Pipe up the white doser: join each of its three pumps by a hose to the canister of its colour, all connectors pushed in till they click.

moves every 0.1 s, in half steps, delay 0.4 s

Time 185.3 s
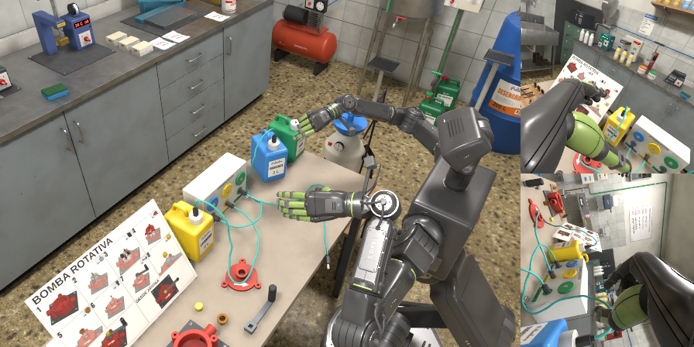C542 R542734562421561494471454416017t515525624i515570626m507544574r490540566l479539560e655735598 L531694449454551573588517544096t515512623i521394624m504394625r487393622l472396602e560723369

R530514423478510473500e488442495
R528520423476512474500e484456494
R528528423476512474500e472486491
R530536423478510473500e467520493
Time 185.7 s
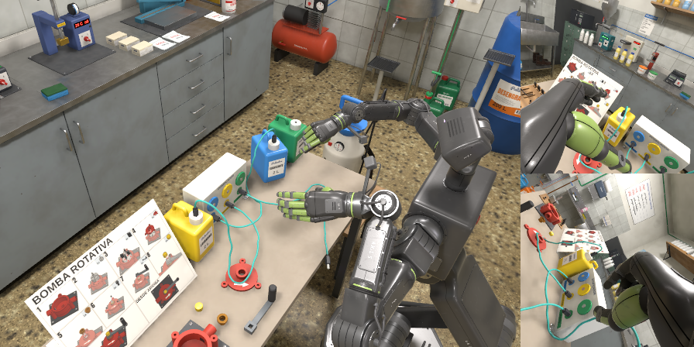C542 R548735545433573488455447428017t515525624i515570626m507544574r490540566l479539560e656725599 L531694449454551573588517544096t515512623i521394624m504394625r487393622l472396602e560723369

R528546425478510473500
R527550428476512474500
R527558428476512476500
R526566432479510477500
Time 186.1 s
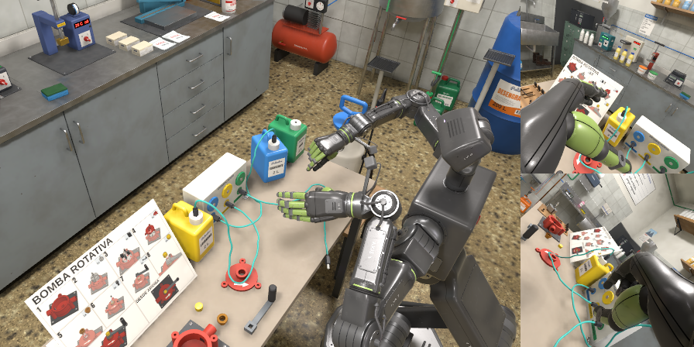C542 R554740527446582480440446441017t515525624i515570626m507544574r490540566l479539560e652717598 L531694449454551573588517544096t515512623i521394624m504394625r487393622l472396602e561723369

R525570436481510478500
R524574439481510478500
R524576439481508478500
R522574441482508480500
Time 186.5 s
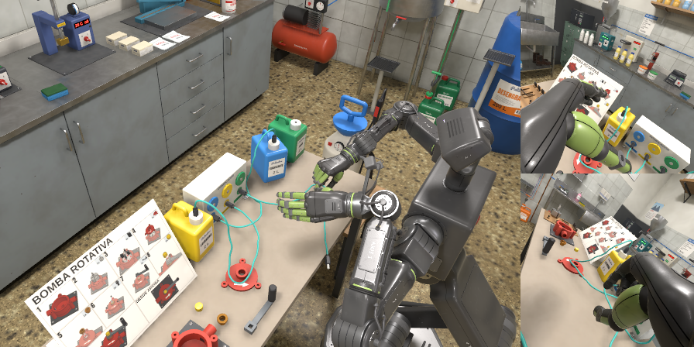C542 R560753510461587469425450456017t515525624i515570626m507544574r490540566l479539560e643730595 L531694449454551573588517544096t515512623i521394624m504394625r487393622l472396602e561723369

R521570444484508482500e490576459
R519562451487508483500e495564462
R515550460488506487500e501552466
R511532474491504492500e503536476
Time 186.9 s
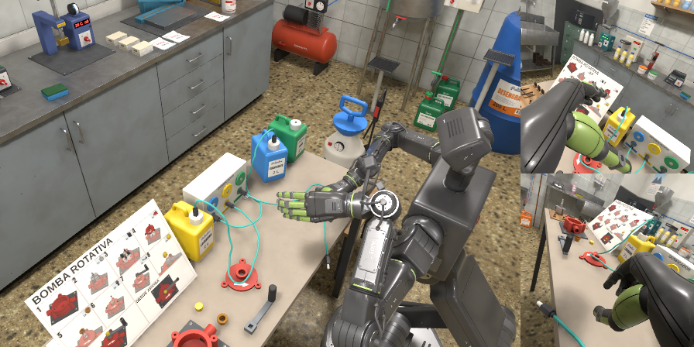C542 R565769495473587458415458469017t515525624i515570626m507544574r490540566l479539560e637749588 L531694449454551573588517544096t515512623i521394624m504394625r487393622l472396602e561723369

R505514490e501516489
Re499504498
hold
hold
